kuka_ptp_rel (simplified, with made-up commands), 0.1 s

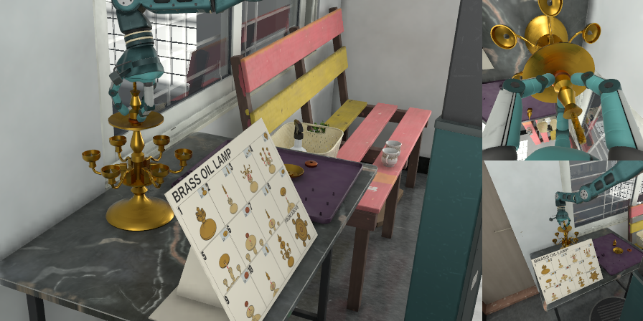R joints -29 52 34 19 -101 52, 550 272 267, 25 -10 -96, 90 -35 27, 30, tips 0 -23 152, 20 12 152, -20 12 153. Torso joints 833. Base. Camera -355 1245 718, 49 -77 -40, -84 -55 3

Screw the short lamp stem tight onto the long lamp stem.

PTP_REL {A1 0.07, A2 0.33, A3 -0.73, A4 1.18, A5 1.92, A6 4.50}
GRIP(22.9)
SET_thumb({thumb_x 0.0, thumb_y -2.5, thumb_z -0.4})
SET_index({index_x 0.2, index_y -0.9, index_z 0.4})
